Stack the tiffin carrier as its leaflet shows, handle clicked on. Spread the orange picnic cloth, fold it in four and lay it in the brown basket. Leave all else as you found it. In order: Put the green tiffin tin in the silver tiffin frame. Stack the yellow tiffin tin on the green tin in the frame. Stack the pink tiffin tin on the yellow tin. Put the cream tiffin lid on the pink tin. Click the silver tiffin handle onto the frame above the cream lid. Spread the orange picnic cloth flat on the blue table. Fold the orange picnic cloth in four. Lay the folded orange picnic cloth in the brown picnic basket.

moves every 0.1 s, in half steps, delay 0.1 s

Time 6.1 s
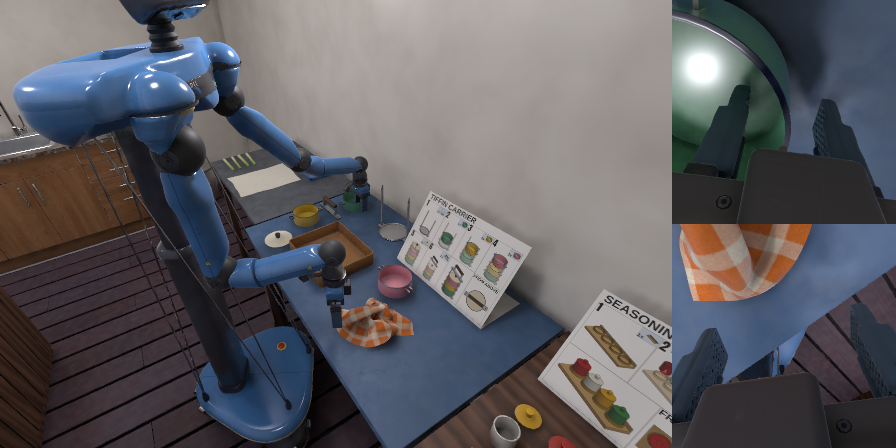C535 R486706428500600500500500400094e408662431 L516729611500600500547500412049e454642570

hold
L500500500500500500460
L500500500500500500460
L500498500500500500460
L500498500500500500460
L500500500500500500471
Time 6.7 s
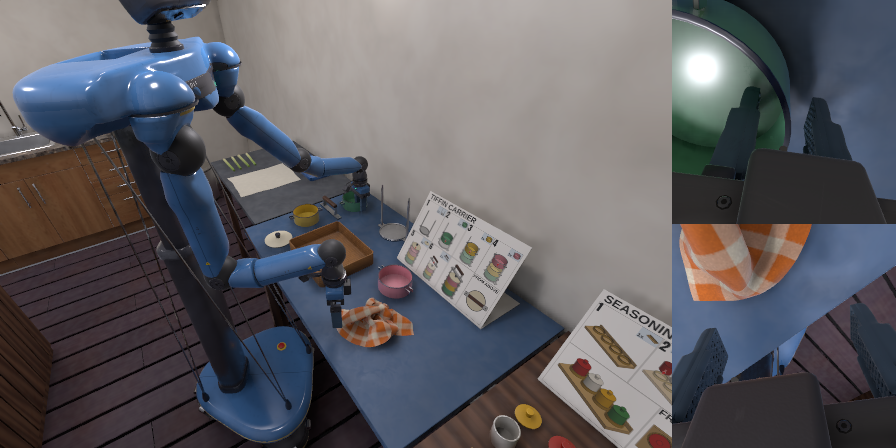C535 R486706428500600500500500400094e408662431 L516729611500600500547500412028e454642570

hold
hold
hold
L501486498
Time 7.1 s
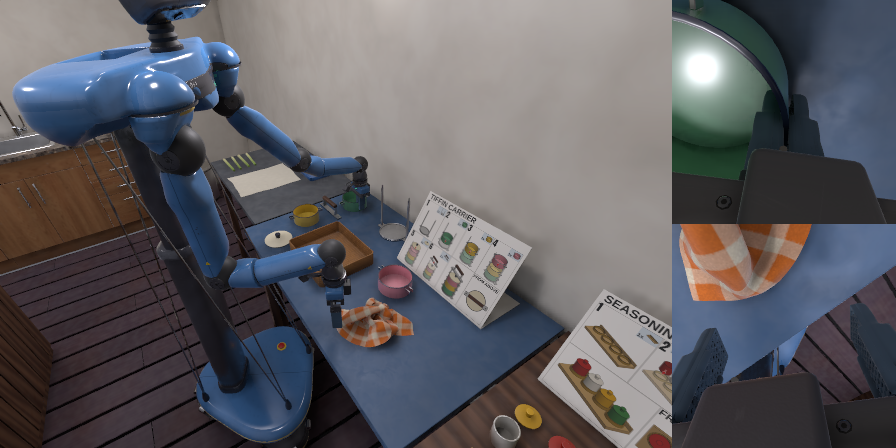C535 R486706428500600500500500400094e408662431 L516729611500600500547500412007e454642570

L501462498
L503436490502508499500
L507414477505524495500
L507406467508534494500
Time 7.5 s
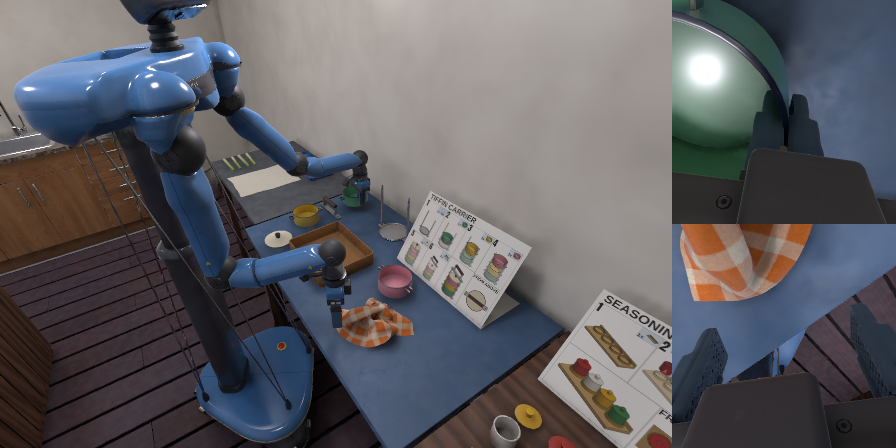C535 R487706428500600500500500400094e408662431 L517719610501600501543500410007e450645568

L509404461508540494500
L513404456507544496500
L515404456507544496500
L514406458506542493500
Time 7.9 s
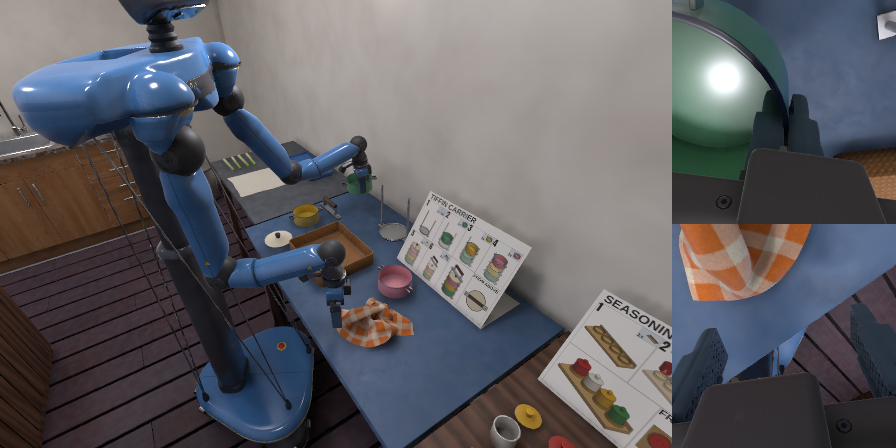C535 R486706428500600500500500400094e408662431 L519697600508600505513504401007e445650561

L513410460506540493500
L510418465508536494500
L509430469505532495500
L509446476503524497500
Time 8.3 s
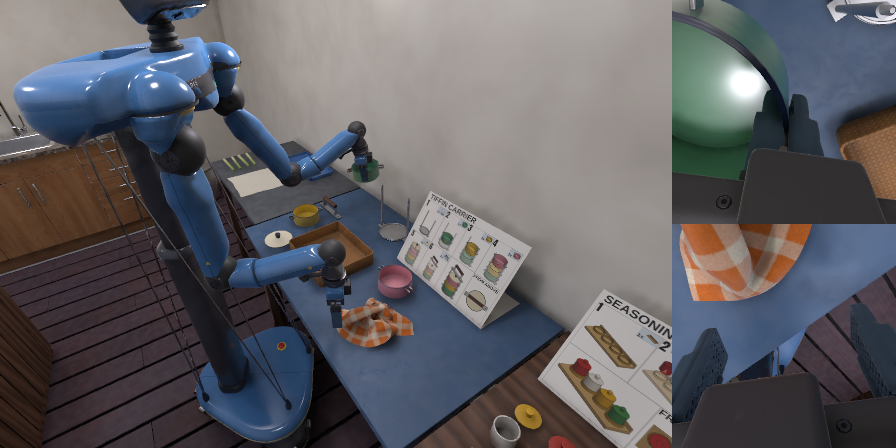C535 R486706428500600500500500400094e408662431 L521678592515599507484510402007e445651557

L507460483503518497500
L505474489502512499500
hold
hold
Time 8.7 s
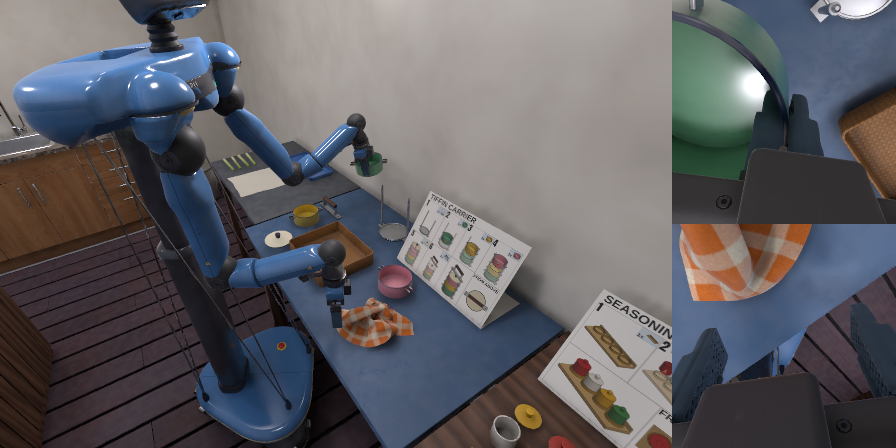C535 R486706428500600500500500400094e408662431 L523671589517598507472511405007e447650557

hold
hold
L516498467504518501500
L534500431506536502500
L547500407505548504500
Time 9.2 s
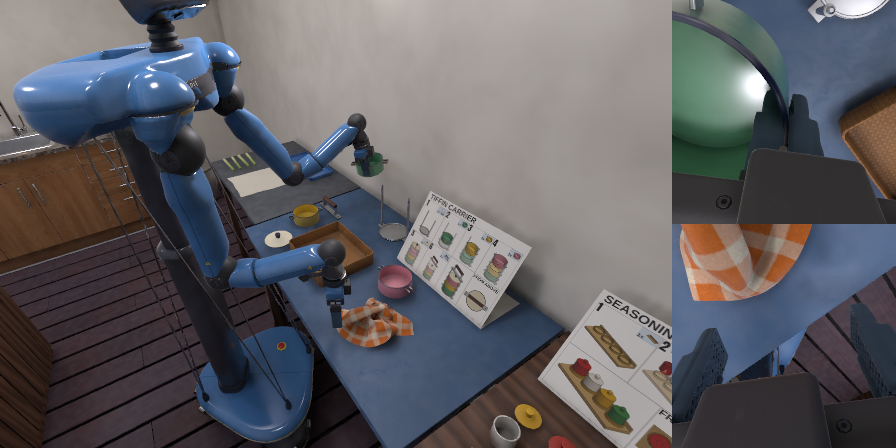C535 R486706428500600500500500400094e408662431 L524671586517598507467512406007e448650556

L549500400503552505500
L546500405502550507500
L540502418502544509500
L528512437501534513500
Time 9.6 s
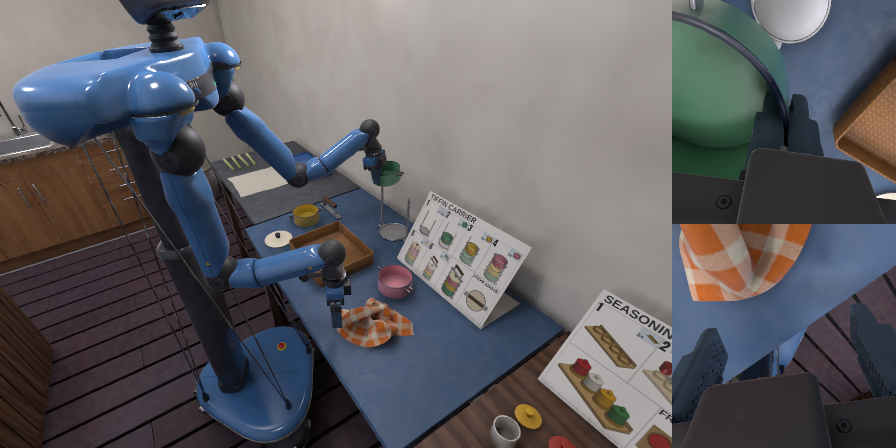C535 R487706428500600500500500400094e408662431 L535672562514599503431512429007e457646547

L516528457499524516500
L506544479498512514500
L502552494499504512500
L498546499
